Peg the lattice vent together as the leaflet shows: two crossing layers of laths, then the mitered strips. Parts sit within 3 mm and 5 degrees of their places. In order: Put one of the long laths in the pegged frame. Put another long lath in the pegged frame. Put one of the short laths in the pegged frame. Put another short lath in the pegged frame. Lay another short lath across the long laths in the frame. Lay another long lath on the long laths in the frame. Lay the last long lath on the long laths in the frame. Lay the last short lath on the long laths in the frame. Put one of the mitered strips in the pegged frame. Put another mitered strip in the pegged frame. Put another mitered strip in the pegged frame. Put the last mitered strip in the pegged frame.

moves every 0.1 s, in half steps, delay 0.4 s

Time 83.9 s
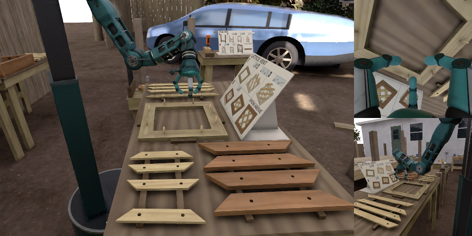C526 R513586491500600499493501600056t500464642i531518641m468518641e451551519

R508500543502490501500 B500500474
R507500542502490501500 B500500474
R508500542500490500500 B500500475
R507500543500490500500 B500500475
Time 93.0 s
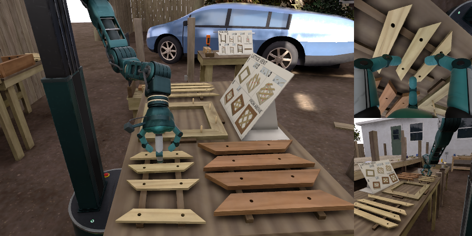C526 R487598393500600500495500600056t500464642i532518641m468518641e449541465

R500502500
hold
hold
R498512502
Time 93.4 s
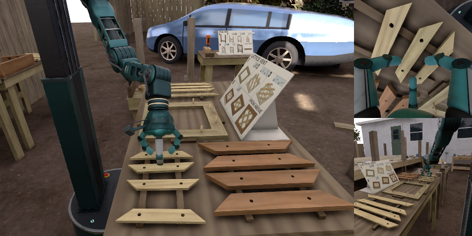C526 R487600393500600500495500600056t500464642i532518641m468518641e449540465

R498524502
R498536502
R500540502
R500534502
R500522502t500502497i497498496m503498496
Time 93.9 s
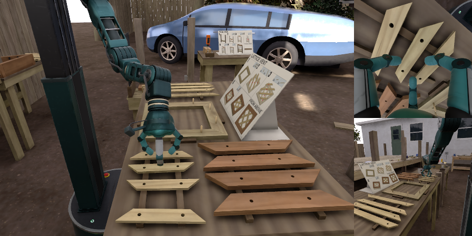C526 R487601393500600500495500600056t500464642i532518641m468518641e449541465

R500512500t500503497i498499499m502499499
R500510500t500504498i495497499m505497499
R500510500t500502498i500500499m500500499
R500510500t500501501i497498498m503498498
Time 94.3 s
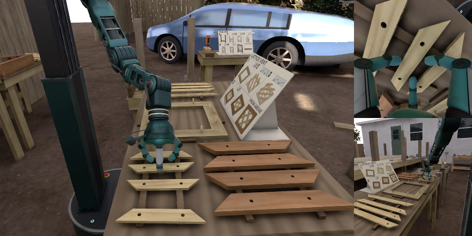C526 R487609393500600500495500600056t500464642i532518641m468518641e449540465

R500508500t500502501i496498498m504498498
hold
Rt500504498i496498498m504498498
Ri497498498
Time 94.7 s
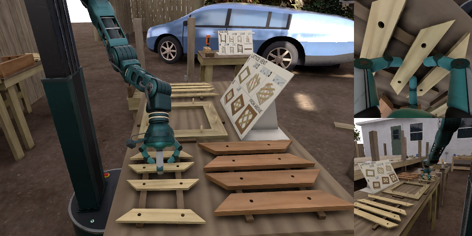C526 R487611393500600500495500600050t500467639i528516640m471516640e450539464

Ri498498498m502498498
hold
Ri499499499m501499499
hold
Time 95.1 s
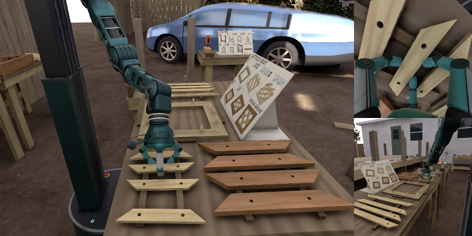C526 R487612393500600500495500600047t500466640i527515638m473515638e450539464

hold
R500496500
R500490500
R500474502
R500460500t500505498i499498500m501498500
R500458500i499498500m501498500
R500468500i499498500m501498500
